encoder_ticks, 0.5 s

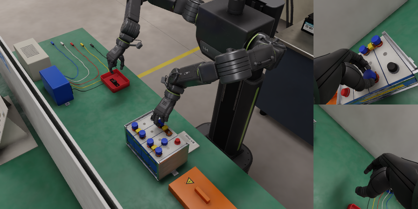R joints 113 76 -121 129 -124 59 -118, 467 -285 217, 0 0 -100, 100 1 0, 22, tips 12 15 105, 13 63 105, 5 36 62, -8 34 55, -18 33 50. L joints 114 14 -132 120 56 -66 127, 461 47 155, -1 0 -100, -98 -18 1, 20, tips 13 -23 104, 20 -55 105, 5 -56 105, -8 -34 48, -18 -34 43. Torso joints 710. Base. Camera 959 684 1055, -42 -57 -71, -80 60 0
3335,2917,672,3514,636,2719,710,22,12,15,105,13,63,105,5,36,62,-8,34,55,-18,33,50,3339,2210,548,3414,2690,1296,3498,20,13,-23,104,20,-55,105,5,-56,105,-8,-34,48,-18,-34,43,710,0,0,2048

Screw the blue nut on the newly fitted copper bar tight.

3336,2919,672,3514,637,2719,708,22,12,15,105,12,63,105,5,36,62,-8,34,56,-17,33,49,3291,2434,564,3398,2651,1709,2719,5,14,-37,100,19,-50,103,5,-51,103,-8,-35,48,-18,-35,43,710,0,0,2048
